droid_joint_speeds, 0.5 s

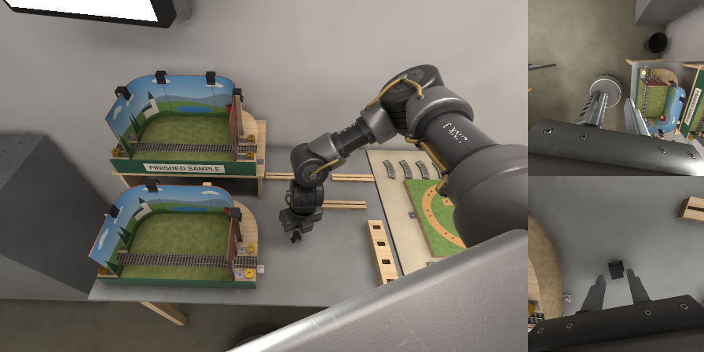R joints 79 30 -126 106 -52 -20 -18, 411 -238 56, 0 0 -100, 1 -100 0, 38. L joints 164 59 -134 136 -84 39 -150, 330 401 498, 0 -1 -100, 82 -57 0, 31. Torso joints 931. Base. Head -20 52. Camera 121 -25 770, 58 -21 -79, -34 -94 0

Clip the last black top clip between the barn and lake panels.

[-0.04, -0.01, 0.00, -0.05, 0.03, 0.00, -0.04, 0.66, 0.00, 0.00, 0.00, 0.00, 0.00, 0.00, 0.00, 0.71, 0.000, 0.000, 0.000, 0.000, 0.00, 0.00]
